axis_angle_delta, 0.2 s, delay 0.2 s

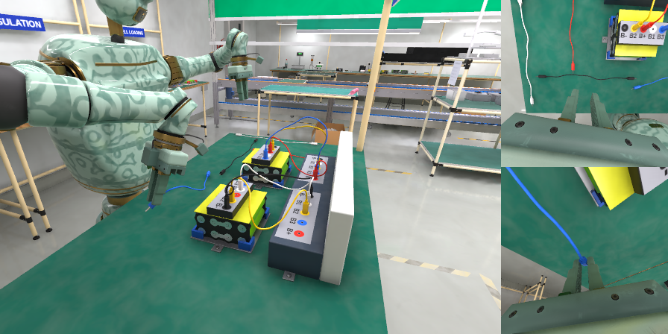R 379 -271 116, -16 -34 -93, 91 -42 0, 13. L 368 343 250, 14 -3 -99, -20 -98 0, 23. Base. Camera 752 -695 431, -29 86 -41, 95 32 1

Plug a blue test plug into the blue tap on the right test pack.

right position: 1.7 -1.6 3.9; rotation: 0.65 -0.40 -0.65 16.9; gripper: 0.0
left position: 0.0 0.0 0.0
